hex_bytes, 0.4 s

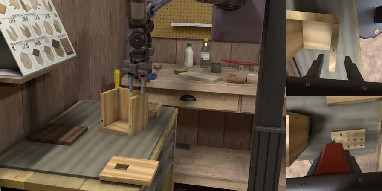R 10 360 1782, 0 100 -1, 22 1 97, 42. L -16 391 1549, 0 100 1, 87 0 -49, 45. Base. Camera 595, 1 26 97, 100 -2 0

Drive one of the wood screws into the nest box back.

81F8098B8800800800B5E800800800800800800968800800800
